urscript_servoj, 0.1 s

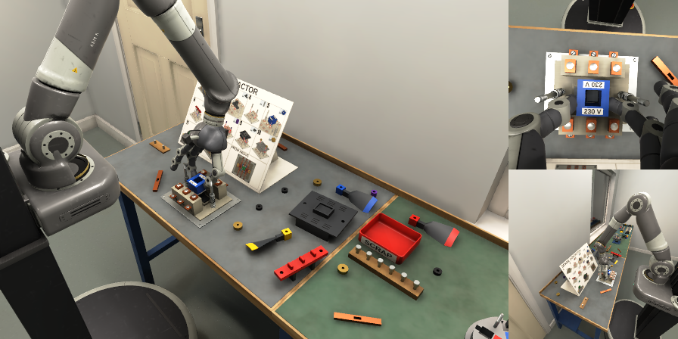R joints 1 30 -8 122 -13 55 -117, 407 -57 79, -34 0 -94, -5 100 2, 40, tips 0 -33 175, 30 95 176, 0 30 178, -30 94 176. Torso joints 717. Base. Camera -104 -890 831, 52 60 -60, 75 -66 -1
servoj([0.0116, 0.5232, -0.1344, 2.1376, -0.2256, 0.9662, -2.0507])
rq_move(189)
set_thumb([0.000, -0.033, 0.175])
set_index([0.030, 0.095, 0.176])
set_middle([0.000, 0.030, 0.178])
set_ring([-0.030, 0.094, 0.176])
set_torso([0.717])
set_base([0.000, 0.000, 0.0000])

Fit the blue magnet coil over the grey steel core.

servoj([0.0117, 0.5221, -0.1345, 2.1371, -0.2259, 0.9677, -2.0509])
rq_move(213)
set_thumb([0.000, -0.016, 0.170])
set_index([0.030, 0.094, 0.176])
set_middle([0.000, 0.003, 0.168])
set_ring([-0.030, 0.095, 0.176])
set_base([0.000, 0.000, -0.0005])
